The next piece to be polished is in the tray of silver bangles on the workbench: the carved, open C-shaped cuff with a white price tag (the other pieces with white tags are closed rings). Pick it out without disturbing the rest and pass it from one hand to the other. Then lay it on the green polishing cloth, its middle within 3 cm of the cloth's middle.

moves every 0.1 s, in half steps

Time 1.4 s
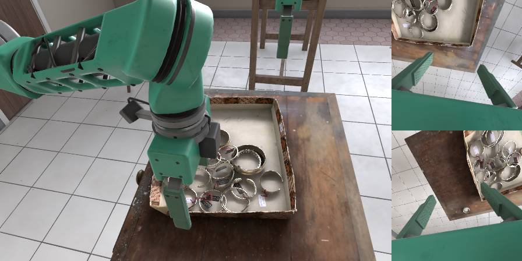C544 R492594314500600500525500597104e410551357 L545583405500600500525500597104e467541454

R500500500500500500460
R507506506500500500460
R518518512500498500460
R533532526500494500500
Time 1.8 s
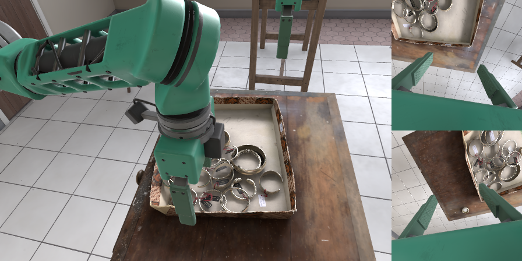C544 R493595315500600500524500597097e411552356 L545583404500600500525500597104e467541454

R549544536500490500460
R563550548500488500460
R571554554500484500460
R575556557500482498460
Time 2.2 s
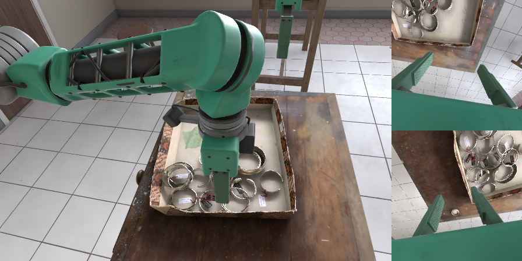C544 R506606325499600500515500599057e417554354 L545583405500600500525500597104e467541454

R577558557500482498460
R576558559500482498463
R577560557500480498500
R573566555500480498500
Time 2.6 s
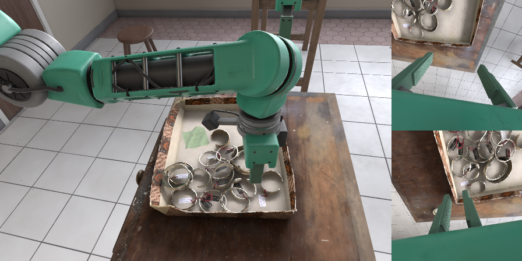C544 R521618336499600500502500600021e427556353 L545583405500600500525500597104e467541454

R568572551500482498500
R557576545500484498500
R543578533500488498500
R528568521500492498500
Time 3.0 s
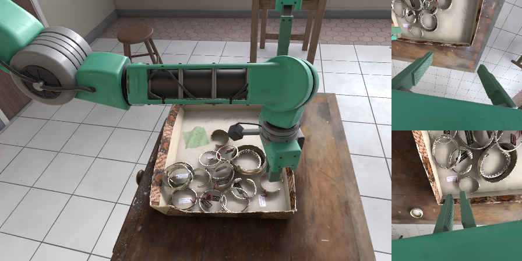C544 R531631344499600500493500600015e438556353 L545583405500600500525500597104e467541454

R514554510
R505534503
hold
hold
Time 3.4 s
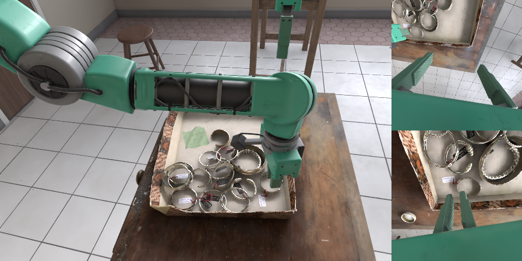C544 R533639345500600500491500600015e441556353 L545583405500600500525500597104e467541454

hold
R502512500
R502524500
R502538500
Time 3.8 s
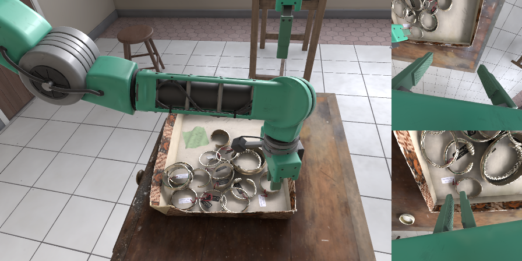C544 R533641345500600500491500600015e441557353 L545583405500600500525500597104e467541454

R500542500
R500540500
R500534500
R500526500
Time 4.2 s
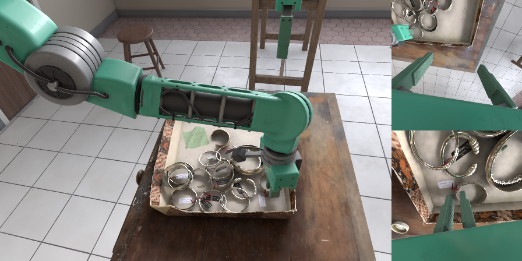C544 R533649345500600500491500600015e443557353 L545583405500600500525500597104e467541454

R500520500
hold
hold
hold
hold
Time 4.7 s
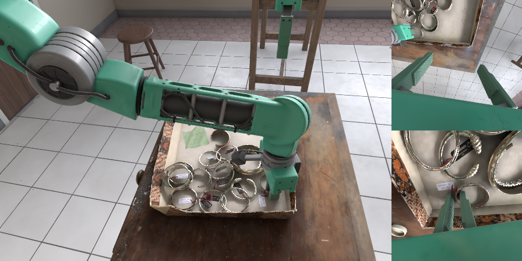C544 R533651345500600500491500600015e444557353 L545583405500600500525500597104e467541454

R500500500500500500485 L501500494498506491460
L505500489496512483460
L505500487496522474460
L510498486496530466500
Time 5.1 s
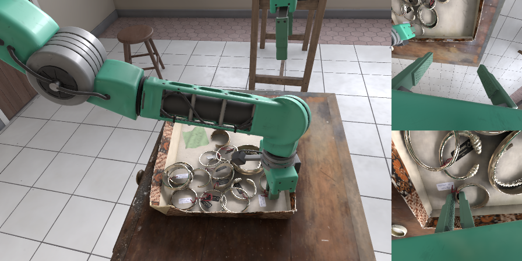C544 R533651345500600500491500600009e444557353 L546583403513599497535498594102e463544455

L512498484498540458500
L514496485499544452460
L514494483500544449460
R500498500 L514492483500544447460
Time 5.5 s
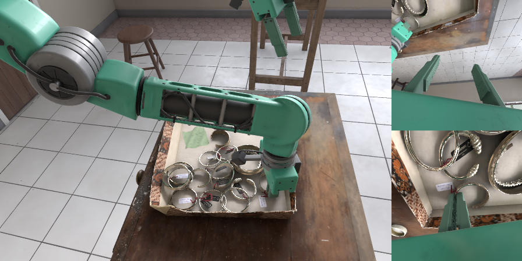C544 R533651345500600500491500600005e444557353 L548583400538592490555486582073e452550461

R500488500 L513492480503544445460
R500476500 L513490480505542446460
R500458500 L511488478505540446461
R500442500500500498500 L511486478505540444500
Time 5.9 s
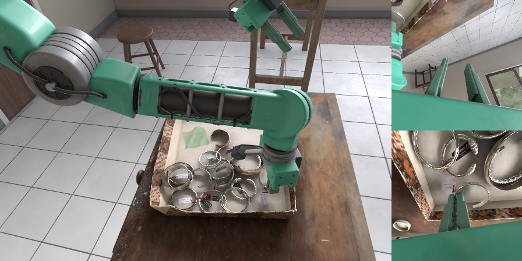C544 R533645345500600500491500600004e443557353 L551580395566571476567458561032e441555470

R504432501498500489500 L509486478508540442500
R504432501495498478500 L508486477510538443500
R508438500484484463500 L505486479510536443500
R513440497473470450500 L503486478510534441500
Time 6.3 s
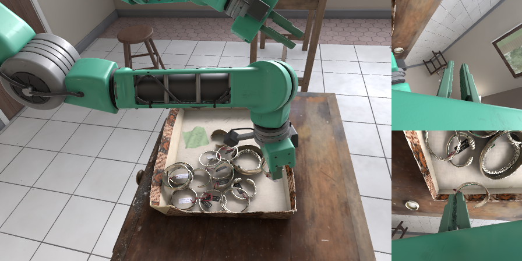C544 R534633345515599496488506599004e431559355 L553578391580548462560433542016e432557478

R513448497464460446500 L503486480513532439500
R515450497460456445500 L501484478513532439500
R515452497457454447500 L501484478514530440500
R514450501457454447500 L499486479514530440500
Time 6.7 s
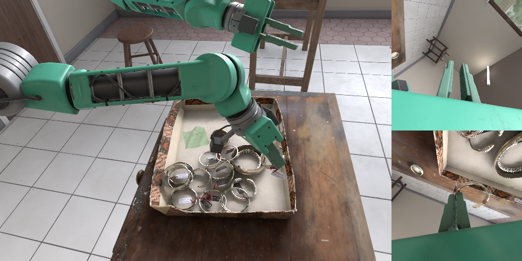C544 R537622345555581481467543584004e410562356 L553574386583515446531408522016e428558481

R511448505455454446500 L497488479515530438500
R508446508455454448500e445496499 L493488480517528438500e505516487
R505444514454452450500e426486499 L491488477517528438500
R502442517454452450500 L491490477518528441500
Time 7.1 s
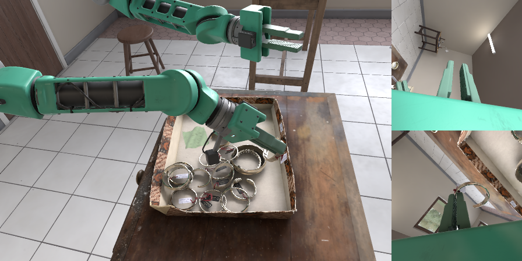C544 R539611346584551483465576555004e394560356 L551572382571489431493401508016e428561479

R498446518456458452500 L488492481517526446500
R498450518459462457500 L488494483516524450500
R498450518458464459500e485474511 L488496483516524452500e518508486
R494448517457466457500e495474513 L490496483518526451500e537510476
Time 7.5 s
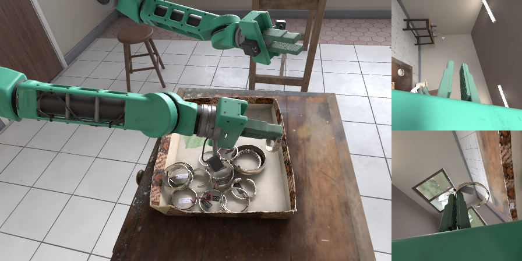C544 R538601350598521496480595522004e387557357 L549571379553477418461408500016e433563474

R490450524457466457500e501486515 L487498485518526451500e543506475
R487448528453466454500e505502515 L485502484520528449500
R484446531450464451500e517508516 L481502483523532448500
R481446535449462449500 L481504483525534446500
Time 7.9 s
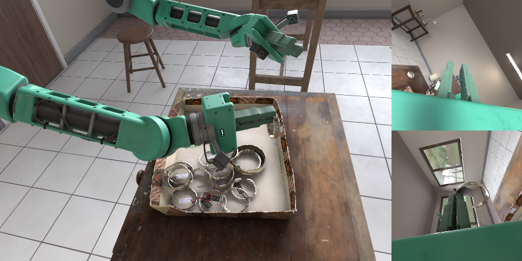C544 R535590355598492517510599489004e387556360 L545571376527476407431427499016e442564470

R481448537449462449500 L483504486525536446500
R479452538449462449500 L482508488525536446500
R476458540448462451500 L482510488527538449500
R474462539448462451500 L482512489526538451500
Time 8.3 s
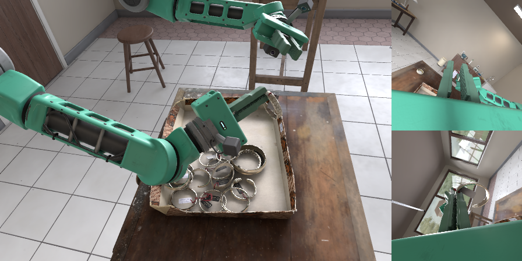C544 R530581363584472547547580464004e395559361 L542573373496489401411456509016e455563466

R474468539448462451500 L483512492528540451500
R477472538450462451500 L483514494528542451500
R479476536453464454500 L485512494528542453500
R482482533460468460500 L485512494524538459500
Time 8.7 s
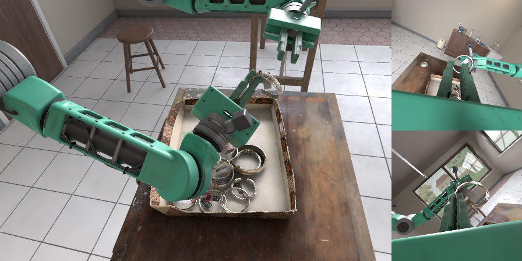C544 R526575370559468574578547458004e406562358 L539576372469512406406482528016e467559462

R484486531469472468500 L487512495522532466500
R491488531477476478500 L487512495518524478500
R498488526485482486500 L492508492512518486500
R500494516492490492500 L493504494506510493500
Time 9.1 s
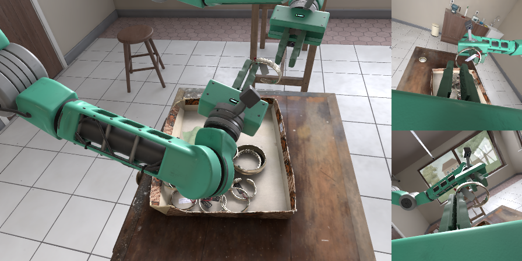C544 R524573375543473586589529465004e413562355 L537578371458527413409492542016e474555458

R501498506
hold
L500500500
hold
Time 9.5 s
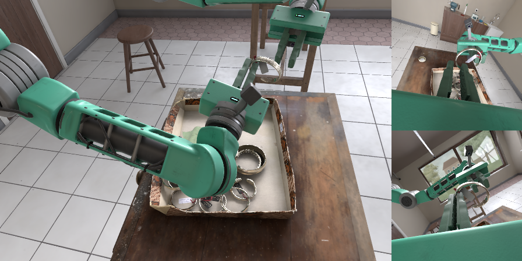C544 R524573376542473586589528465004e413562355 L537578371458528414410493542016e475555458

hold
hold
L498498493499502498500
L495496485498504493500
L493498476497506489500
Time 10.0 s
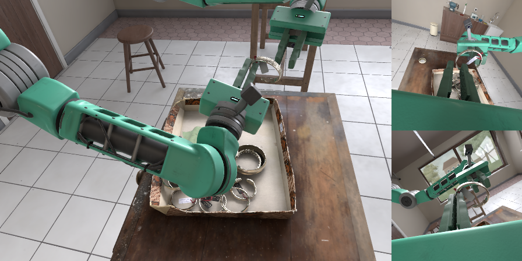C544 R524573376542473586589528465004e413562355 L536577369457528414410496544016e475555457

L490502473497506487500
L486508472496504491500
L486510472497502495500
L487508476
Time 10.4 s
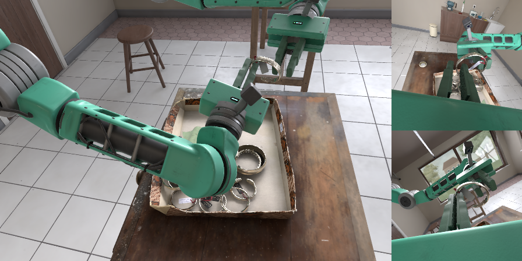C544 R524573376542473586589528465004e413562355 L534579363456529415411502546016e475555455

L490504481500500498500
R500500500
hold
hold
L500500500500500500484
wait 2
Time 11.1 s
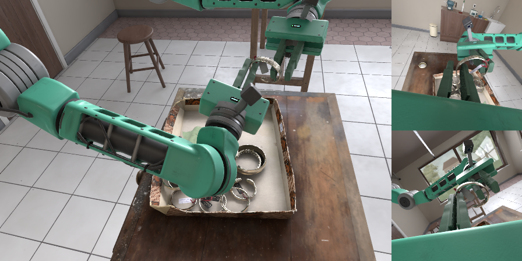C544 R524573376542473586589528465004e413562355 L533579362456529415411502546016e474555455

hold
hold
hold
hold
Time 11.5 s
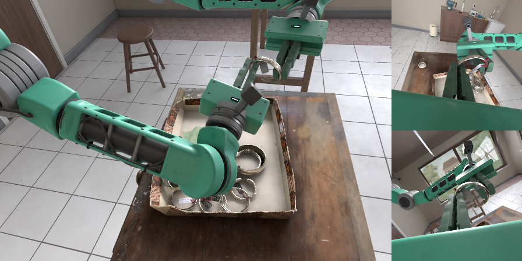C544 R524573376543473586589528465004e413562355 L532579362456529415411502546004e474555455

hold
hold
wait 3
R498500500500500500510
hold
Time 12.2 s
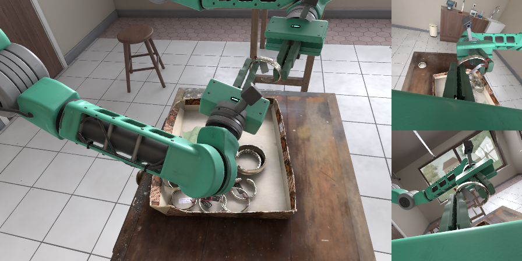C544 R524573376543473586589528465004e413562355 L532579362456529415411502546004e474555455

hold
hold
hold
hold
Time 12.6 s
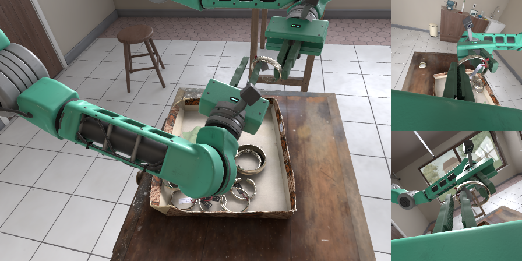C544 R524573376543473586589528465016e413562355 L533579362456529415411502546004e474555455

R498502493
R494506482
R490506463500502500500 L501500506
R494504441500504500500 L502502519
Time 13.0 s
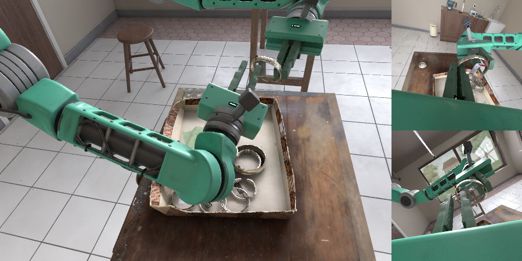C544 R523574372543473586589528464016e414562355 L533579362456529415411502546004e474555455

R503500429500512500500 L492512535502502499500
R515496421500524500500 L477530546506506493500
R517496430500528500500 L457552551517514481500
R512496443500524500500 L442570552529524466500
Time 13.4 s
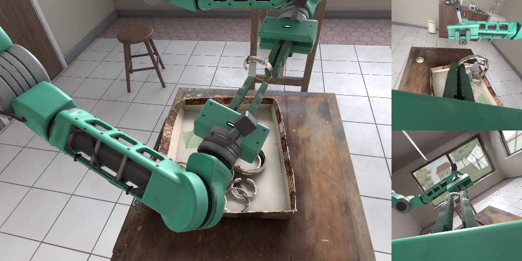C544 R525573358554473580584528453016e414562354 L528585370455536418413505550004e470557458

R509496463500514500500 L438580551540532454500
L439586549546536447500
R501500496500502500500 L442586546546536447500
L444586544546536447500
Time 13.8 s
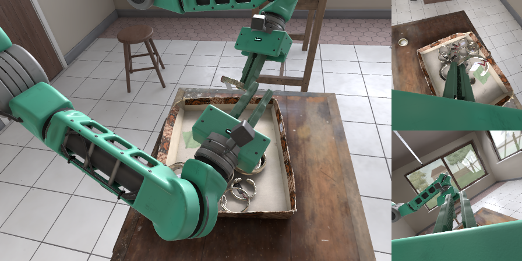C544 R526573353559473576581528448016e413562355 L517601380457570443430514570004e460560460

L448584543545536449500
L451586542546536447500
L456584539546536447500
L461584536543534449500
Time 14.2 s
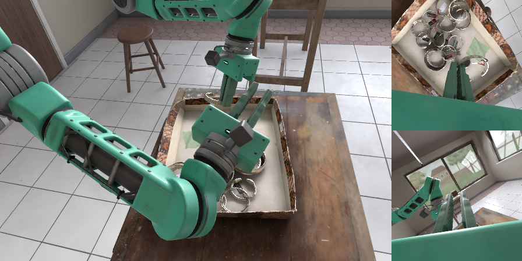C544 R526573353559473576581528448016e413562355 L507618388477595477454510588004e449563463

L465582533537530456500
L469582526527522465500
L477572517515512479500
L486556509506506491500
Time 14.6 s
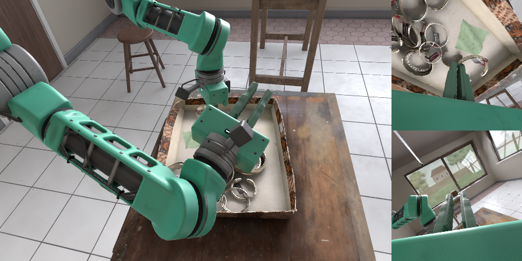C544 R526573353559473576581528448016e413562355 L500634393499600499471501596004e443565468

L493536502
L498516501500500500500
hold
L500500500
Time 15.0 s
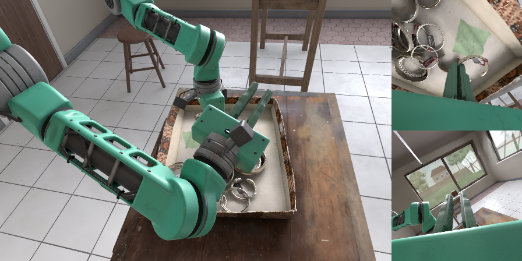C544 R526573353559473576581528448016e413562355 L499638393500600500471500596004e442565468

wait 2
L494506499
L487514495
L480522491
L474526488
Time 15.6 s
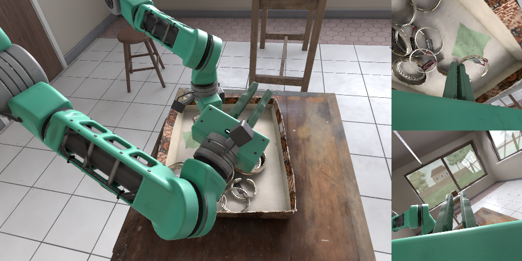C544 R526573353559473576581528448016e413562355 L497641392500600500471500596004e442565468

L470530487
L470532489
L474532490
L481530491
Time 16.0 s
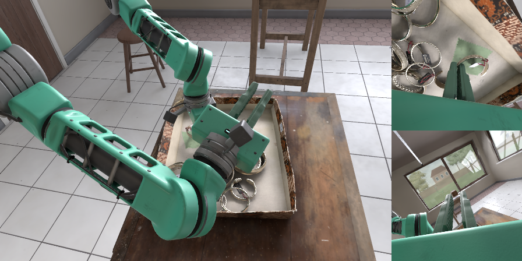C544 R526573353559473576581528448016e413562355 L492647390500600500471500596004e442566468

L489524495
L497518497
hold
L500504500
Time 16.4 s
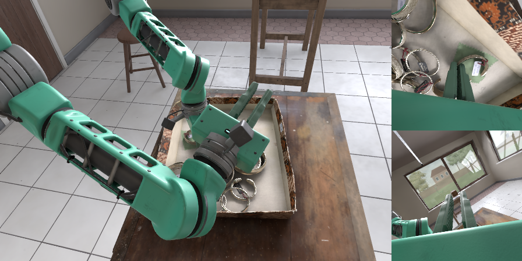C544 R526573353559473576581528448016e413562355 L490651389500600500471500596004e442566468

hold
hold
L500498500500500500516
hold
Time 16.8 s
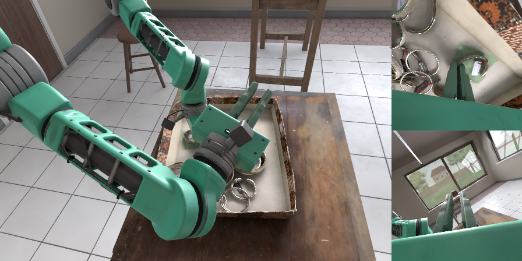C544 R526573353559473576581528448016e413562355 L490651389500600500471500596004e442566468

hold
hold
hold
hold
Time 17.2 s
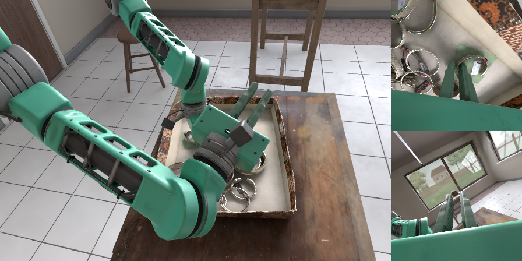C544 R526573353559473576581528448016e413562355 L490651389500600500471500596016e442566468

hold
hold
hold
L500494500
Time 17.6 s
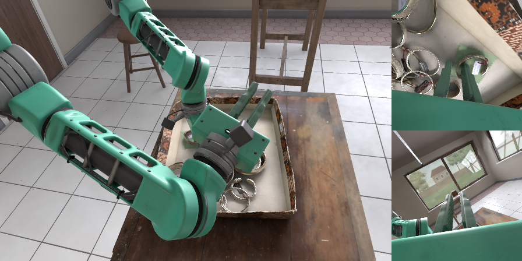C544 R526573353559473576581528448016e413562355 L490651389500600500471500596022e442566468

L500484500
L500468500
L500456500
L500438500
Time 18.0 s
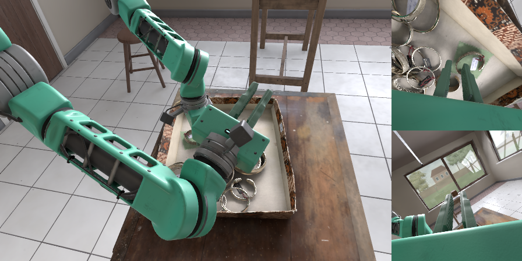C544 R526573353559473576581528448016e413562355 L490646389500600500471500596022e441565469

L500424500
L500414500
L500410500
L500418500
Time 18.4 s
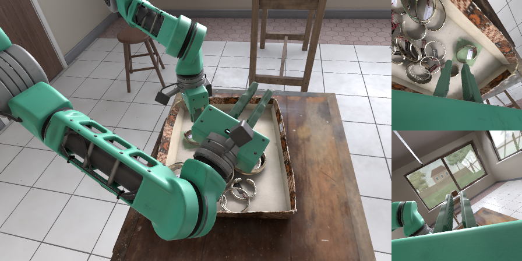C544 R526573353559473576581528448016e413562355 L490629389500600499471501596022e440564470

L500430500
L500446500
L500458500
L500476500
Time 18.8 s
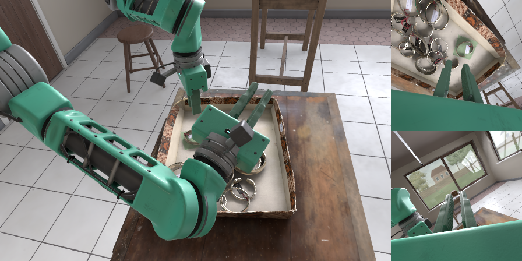C544 R526573353559473576581528448016e413562355 L490617389500600500471500596022e441563470

hold
hold
hold
hold
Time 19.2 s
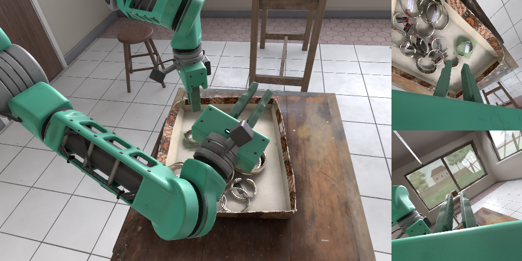C544 R526573353559473576581528448016e413562355 L490616389500600500471500596022e441563469

hold
hold
hold
hold
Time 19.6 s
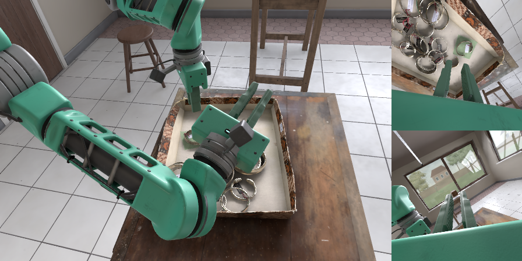C544 R526573353559473576581528448016e413562355 L490616389500600500471500596022e441563469

hold
hold
hold
hold
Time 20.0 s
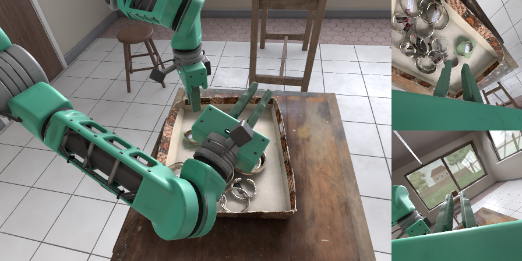C544 R526573353559473576581528448016e413562355 L490616389500600500471500596022e441563469

done
